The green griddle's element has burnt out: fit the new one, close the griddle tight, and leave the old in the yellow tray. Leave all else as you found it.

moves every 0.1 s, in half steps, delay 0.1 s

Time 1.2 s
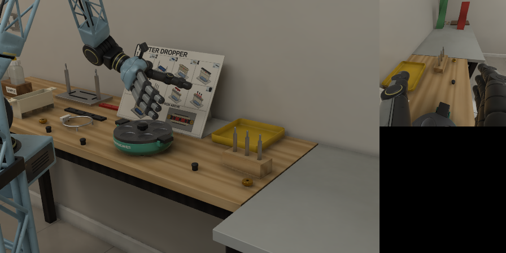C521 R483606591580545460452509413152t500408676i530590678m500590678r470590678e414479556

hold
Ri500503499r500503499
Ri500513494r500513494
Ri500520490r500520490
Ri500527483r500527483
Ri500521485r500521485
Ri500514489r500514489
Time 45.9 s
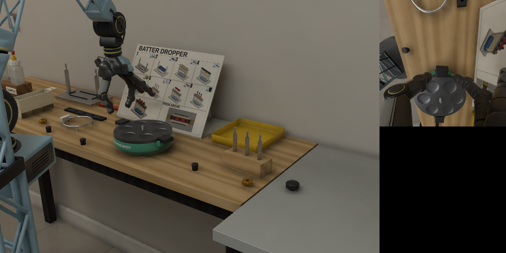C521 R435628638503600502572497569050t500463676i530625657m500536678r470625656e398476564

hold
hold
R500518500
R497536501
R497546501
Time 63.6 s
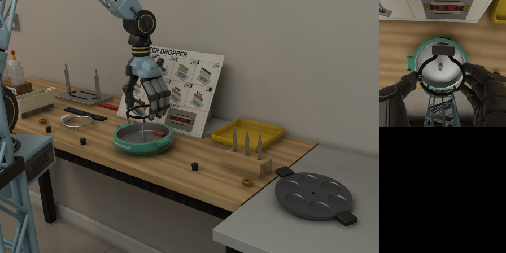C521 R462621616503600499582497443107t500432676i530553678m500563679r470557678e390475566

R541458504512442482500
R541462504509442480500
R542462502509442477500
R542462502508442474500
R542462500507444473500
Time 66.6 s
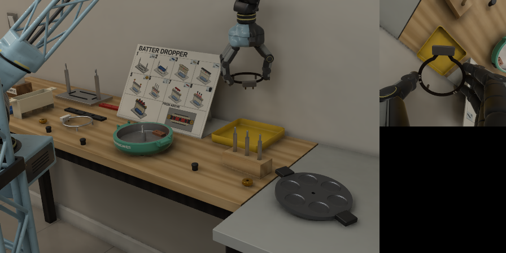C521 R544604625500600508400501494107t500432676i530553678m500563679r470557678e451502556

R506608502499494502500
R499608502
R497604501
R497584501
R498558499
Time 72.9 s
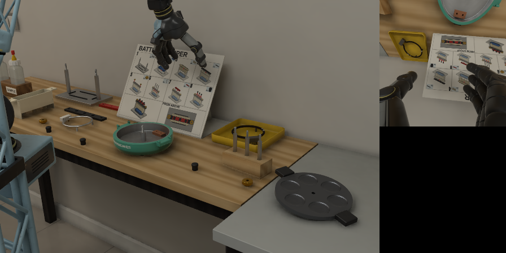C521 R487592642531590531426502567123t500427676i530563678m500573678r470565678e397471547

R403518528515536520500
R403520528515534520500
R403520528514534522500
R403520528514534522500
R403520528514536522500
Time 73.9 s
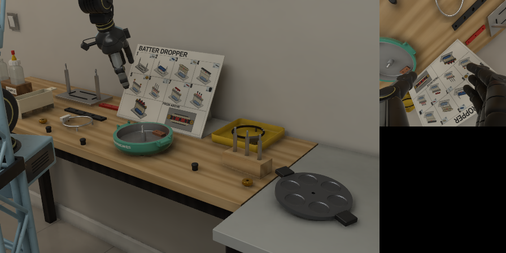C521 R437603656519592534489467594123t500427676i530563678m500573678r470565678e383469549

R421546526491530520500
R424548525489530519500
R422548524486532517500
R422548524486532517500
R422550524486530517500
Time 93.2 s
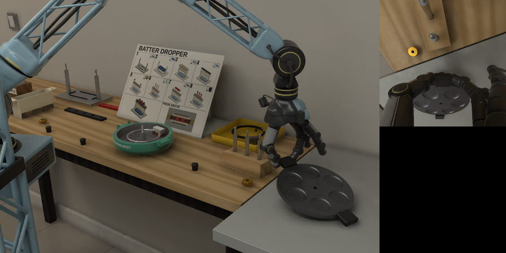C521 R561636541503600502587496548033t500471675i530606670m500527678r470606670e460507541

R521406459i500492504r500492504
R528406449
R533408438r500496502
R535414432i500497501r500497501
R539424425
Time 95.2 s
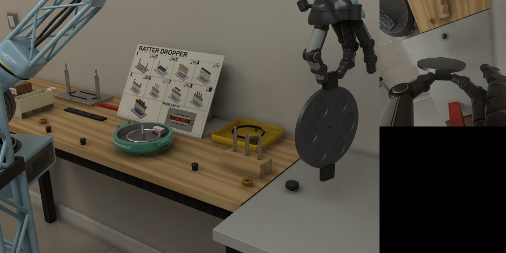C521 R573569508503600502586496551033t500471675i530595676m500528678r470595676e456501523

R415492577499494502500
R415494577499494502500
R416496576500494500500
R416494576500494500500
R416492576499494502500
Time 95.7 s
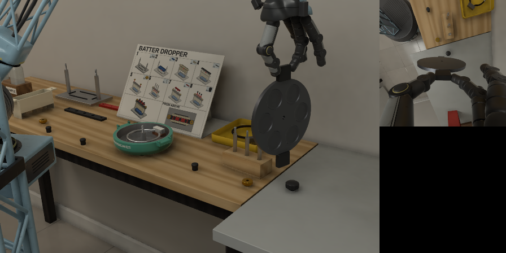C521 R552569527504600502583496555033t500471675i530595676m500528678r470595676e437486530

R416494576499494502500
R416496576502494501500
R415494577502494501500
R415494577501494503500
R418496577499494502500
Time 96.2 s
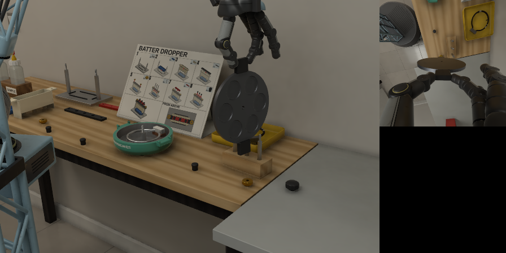C521 R528568548503600502580496560033t500471675i530595676m500528678r470595676e415475535

R418496577500494500500
R415494577502494501500
R416494576501494503500
R416496576499494502500
R416496576500494500500
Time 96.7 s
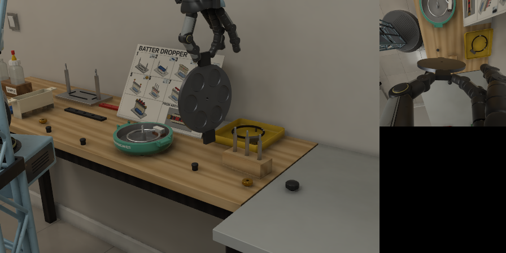C521 R505568569503600502576496565033t500471675i530595676m500528678r470595676e398470535

R416496576502494501500
R420496574501494503500
R421498572501494503500
R432506563
R445518547500496500500
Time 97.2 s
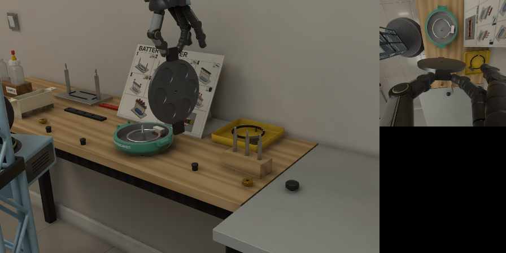C521 R481570590503600502573496569033t500471675i530595676m500528678r470595676e384467533

R468538529
R485554514
R497552505
R500538500
R498520499
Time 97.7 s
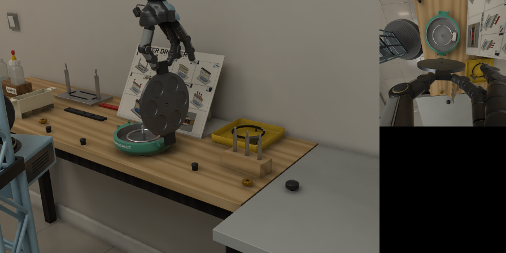C521 R477582595503600502572497570033t500471675i530595676m500528678r470595676e386468535

R498506499
hold
hold
R492502512
R484506523
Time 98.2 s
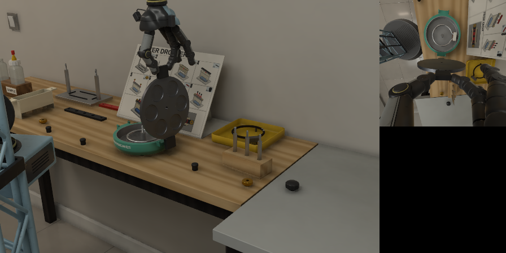C521 R477584595503600502572497569033t500471675i530595676m500528678r470595676e386468535

R477506530
R472502530
R470502530
R463504535
R454512546502500501500
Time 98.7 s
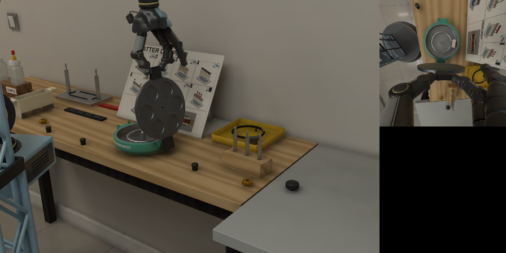C521 R469587604503600502572497569033t500471675i530595676m500528678r470595676e385468537

R446520553
R445526555
R445532555
R446538553
R448544551
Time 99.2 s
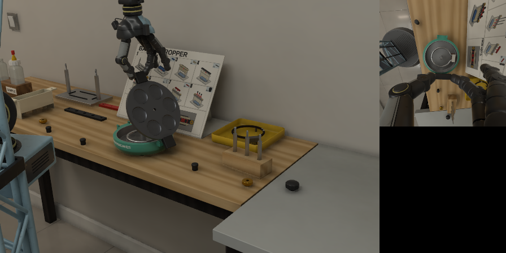C521 R455594617503600502572496569032t500472675i530595676m500527678r470595676e386468540

R452548549
R455550544t500526490m500459480
R458552539e524510531
R465550534e526510530
R476540525e519510525
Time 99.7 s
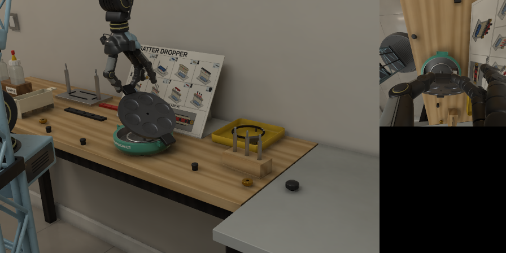C521 R443608629503600502572497569033t500471675i530595676m500528678r470595676e390470549

R484526516
R490512508
hold
R499500502
hold
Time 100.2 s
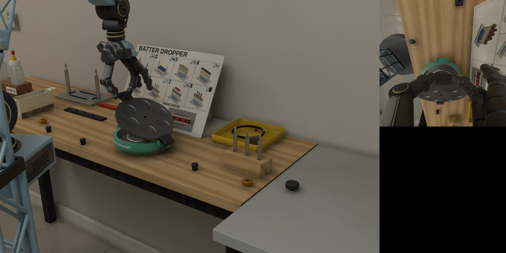C521 R440614632503600502572496570033t500471675i530595676m500528678r470595676e393472553

hold
hold
R493512507
R487530515
R485540519
R486540517
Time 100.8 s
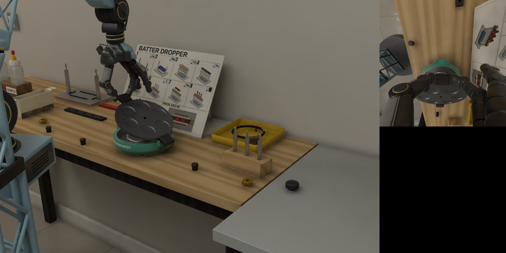C521 R439617634503600502572497570033t500471675i530595676m500528678r470595676e394473556

R488536511
R493532507
R495526504
R499524502
R500524500
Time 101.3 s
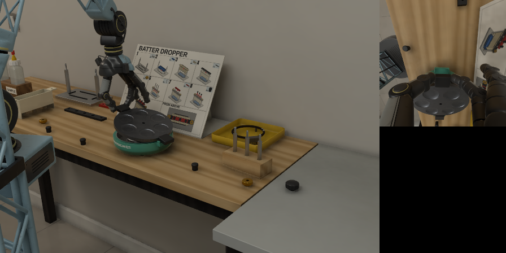C521 R436627637503600502572496569033t500471675i530595676m500528678r470595676e398476563

R500528500
R500528500
R498528499
R500528500
R500528500
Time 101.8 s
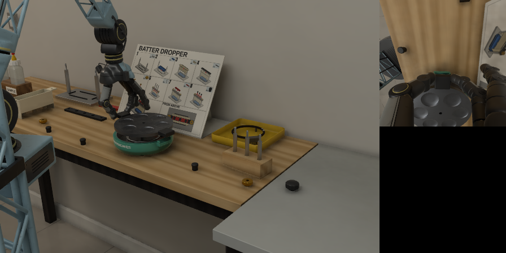C521 R436634637503600502572496570033t500471675i530595676m500528678r470595676e401478567

R500526500
R500522500
R500514500
R500506500
hold
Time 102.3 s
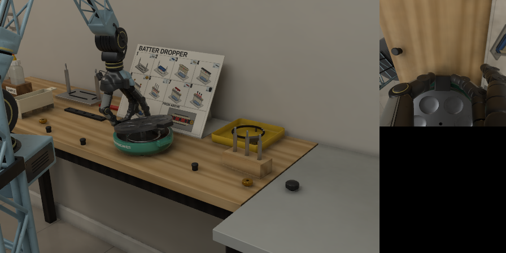C521 R436640637503600502572497570033t500471675i530595676m500528678r470595676e403480571

hold
R500492500
R500478500
R498470499
R498470499
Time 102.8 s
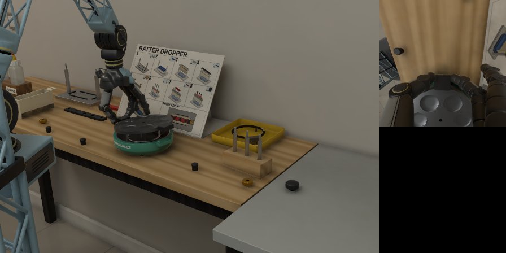C521 R435636637503600502572496570033t500471675i530595676m500528678r470595676e401479569

R501468498
R502468497
R502470497
R501474498
R501480498
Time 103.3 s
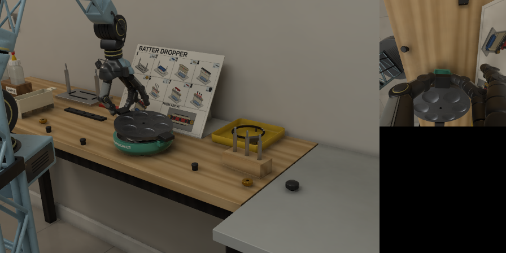C521 R436629637502600503572496570033t500471675i530595676m500528678r470595676e399476564

R500486500
R499492502
hold
R497498501
R496500502
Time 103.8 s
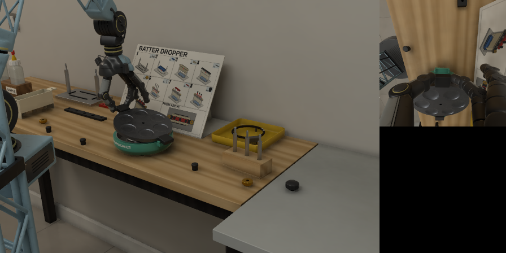C521 R436627637502600503572496570033t500471676i530595676m500527678r470595676e397475562

R498502503
R498504503
R497504501
R497504501
hold
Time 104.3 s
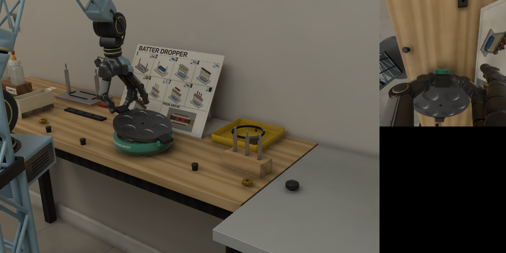C521 R435628637502600503572496570033t500471676i530595676m500527678r470595676e398476563

R500502500
R500500500
hold
hold
hold
R499510502
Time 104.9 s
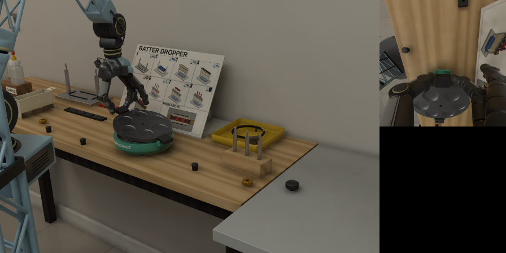C521 R435629637502600503572496570033t500471676i530595676m500527678r470595676e398476564

R499522502
R499526502498502499500
R497524501
R497526501
R499528502
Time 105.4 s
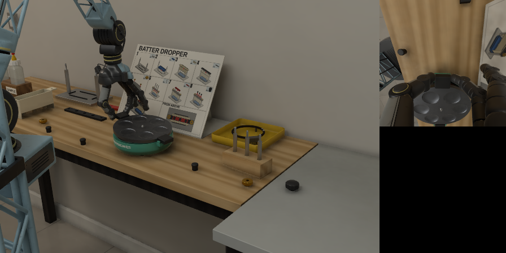C521 R435635638503600502572496569033t500471676i530595676m500528678r470595676e400478568

R499526502
R500522500
R500514500
hold
hold
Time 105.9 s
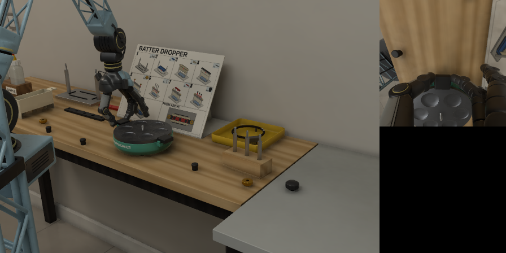C521 R435641638503600502572496569033t500471675i530595676m500527678r470595676e402480572

R500498500500500500500
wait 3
R500500500t500522492m500464483
R500504500502500501500t500510497m500484495
Rt500499500m500500501
Rm500501500
hold
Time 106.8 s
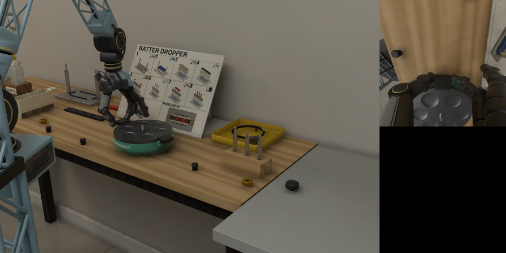C521 R435641638503600502572496569036t500470676i530595676m500529678r470595676e402481572

R501498498t500499500
R502476497t500498500m500501500
R507452493501500498500t500496500m500504500
R530440474505504493500t500496500
R552442456510506490500i500513493m500502500r500513493
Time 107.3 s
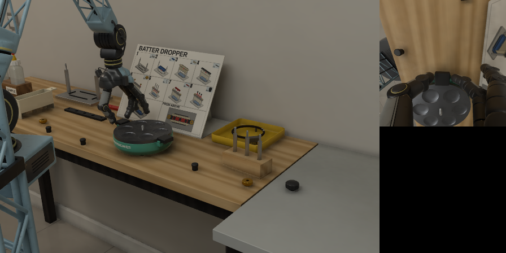C521 R436634637504600503572495569042t500467676i530595676m500532678r470595676e399477565

R566452443511508488500i500517491r500520489
R573462436512510486500i500517490r500520488
R576470436512510486500i500515490r500516489
R576470436513508485500i500513490r500511492
R576470436513508485500i500510492r500507494
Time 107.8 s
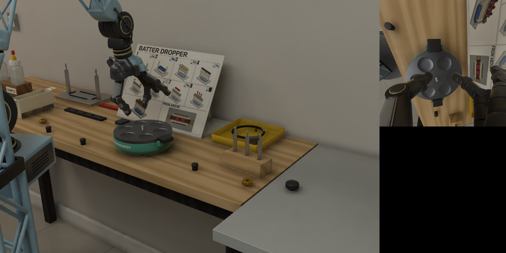C521 R456623621516598514576478561045t500464676i530617664m500533678r470619662e393471549

R575470433512510486500
R581474432509510487500r500502498
R584480431506510487500
R585486430504512491500i500501499
R587490427500512493500
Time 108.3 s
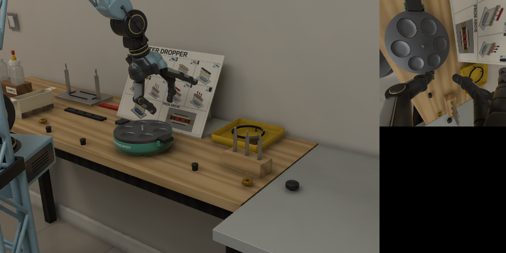C521 R478616603529593521578464552046t500464676i530624657m500533678r470624657e393469540

R590494426497512493500
R590496429497512493500
R589496428497512493500
R589496428496512495500
R589496428498512496500
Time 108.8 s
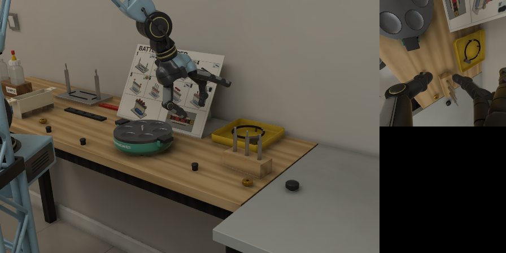C521 R503614583536592516581461543046t500464676i530625657m500533678r470624657e402471539

R589498428499512494500
R589500428498512496500
R588504429496512502500e562520487
R587512431498510511500e573528485
R584518431497510515500e580536490
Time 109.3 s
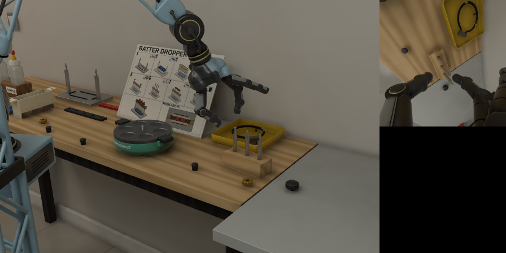C521 R525614566538592511585461536046t500464676i530625657m500533678r470624657e414475536

R578520440496508519500e584542495
R576520443497508522500e587546494
R576522443497508522500
R575524440495510521500
R573526443494510523500
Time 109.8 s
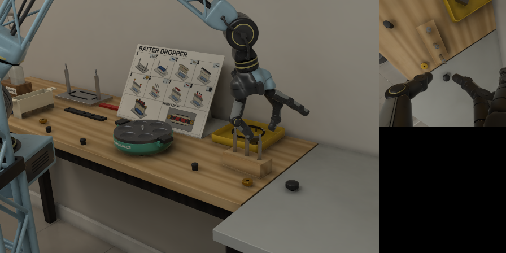C521 R549620547518598505594482529046t500464676i530625657m500533678r470624657e443490534

R572530445495508521500
R563548451495506518500
R549562461495506514500
R526560479498504506500
R509548494
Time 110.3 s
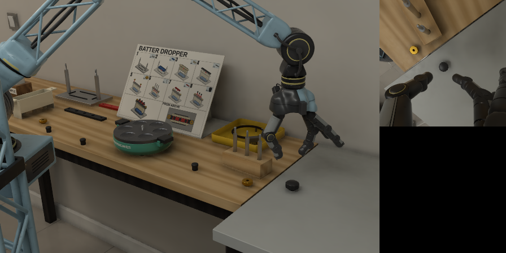C521 R565633534500600500597500522046t500464676i530625657m500533678r470624657e464510533

R499526502
R499510502
R498502499500500500500
R498500499
hold
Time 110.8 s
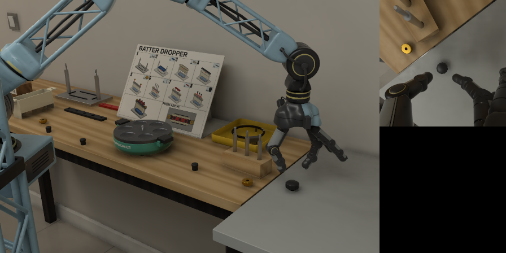C521 R565638533500600500598500522046t500464676i530625657m500533678r470624657e465511533

hold
hold
R497518501
R497538501
R499550502
R500550500
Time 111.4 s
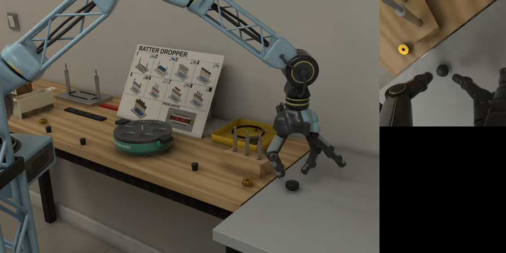C521 R565645534500600500598500522046t500464676i530625657m500533678r470624657e467514533

R498540499
R498530499
hold
R499504502
hold
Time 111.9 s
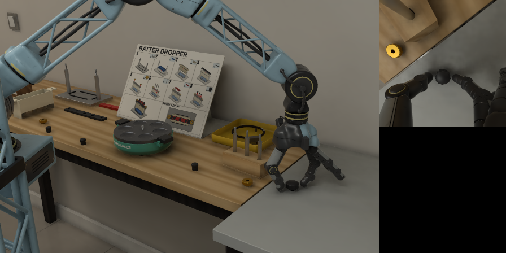C521 R565652534500600500598500522046t500464676i530625657m500533678r470624657e469517534

R500500500
Rt500502500m500498500
Rt500505500m500495500
Rt500509500m500492500
Rt500511500m500490500
Rt500502499m500496499
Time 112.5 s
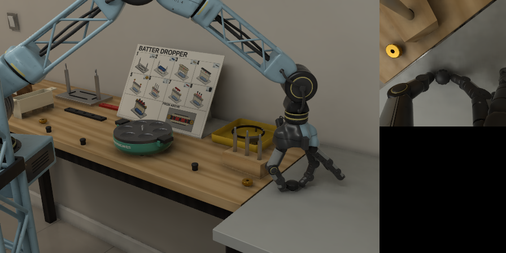C521 R565652533500600500598500522031t500471676i530625657m500526678r470624657e469517534

Rt500510496i500496504m500483494r500496504
Rt500520492i500493506m500469486r500493506
Rt500527489i500493506m500461481r500493506
R500494500i500492506r500492506
R500474500i500492506r500492506
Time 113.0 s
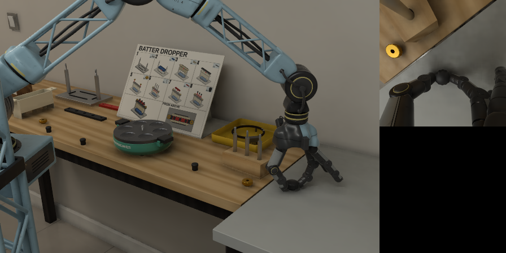C521 R565652533500600500598500522027t500474675i530617663m500524677r470617663e469517534

R500448500i500492506r500492506
R499418502i500492505r500492505
R496398502500498500500i500492505r500492505
R491392506499490497500i500492505r500493504
R481402514500482493500i500492505r500493504
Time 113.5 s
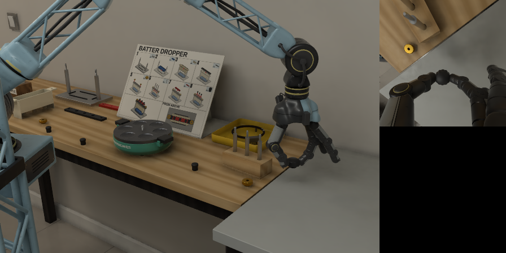C521 R564630534501600500597499525027t500474675i530605672m500524677r470605672e461506533

R463430525501466488500
R449458535500450483500i500497501r500495502
R444474539498444479500
R443480541496444478500i500499500r500497501e426442481
R443480543494444477500i500497501r500496502
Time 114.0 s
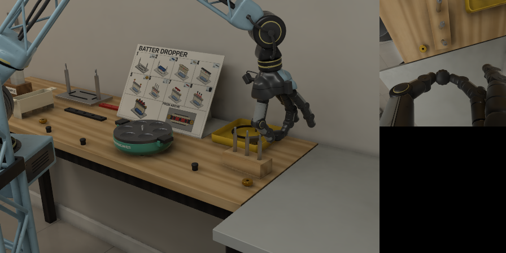C521 R551618544518598503575484565027t500474675i530599675m500524677r470598675e441489530

R443480541491444477500i500496502
R442480542490446476500
R443482541487446476500
R442484542486446478500
R439486546484444481500
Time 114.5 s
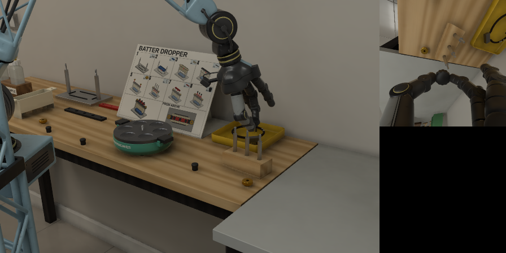C521 R536612555537593508527481594027t500474675i530595676m500524677r470594677e422478528

R437492546480440486500
R435496548478438490500
R436502551477438494500
R436504551478438497500
R437504549478438497500
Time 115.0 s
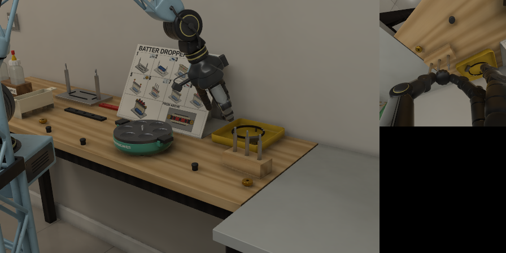C521 R518612569540591512468502595027t500474675i530595676m500524677r470594677e410473527

R436504551478436497500
R434504549478436497500
R434504549479438495500
R436504551480436494500
R436504551482436495500
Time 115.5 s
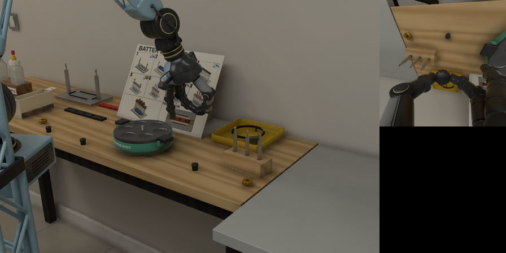C521 R502613581537592515424520562027t500474675i530595676m500524677r470594677e404471527

R437506549481436496500
R439510550480438498500
R439516550477440501500
R443522548477442506500
R447524546477444509500
